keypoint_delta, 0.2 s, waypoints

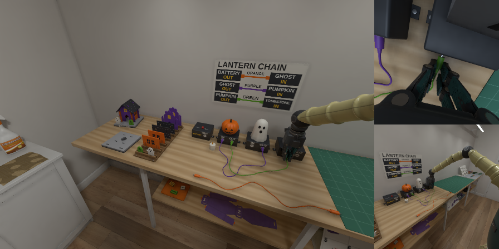R 550 567 649, 0 100 0, 93 -1 -37, 12. Base. Camera 613, 0 49 87, 100 0 0

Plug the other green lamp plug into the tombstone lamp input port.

R503500509512500496490500505 B500500500
